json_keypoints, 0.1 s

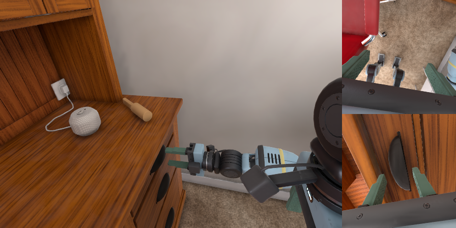R 796 -324 684, 100 -1 -7, -7 -1 -100, 52. L 498 -32 871, 0 0 -100, 0 -100 0, 110. Camera 615 126 1172, 29 -79 -53, -95 -29 -8
{"right": {"points": [675.9, -322.6, 692.9, 798.2, -323.5, 720.5, 793.1, -324.1, 648.4]}, "left": {"points": [497.5, -32.0, 991.2, 497.6, -97.0, 871.2, 497.5, 33.0, 871.2]}}

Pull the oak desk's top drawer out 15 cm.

{"right": {"points": [699.9, -323.7, 690.9, 822.1, -324.8, 718.4, 817.0, -324.8, 646.4]}, "left": {"points": [497.5, -31.9, 991.2, 497.5, -96.9, 871.2, 497.5, 33.1, 871.2]}}
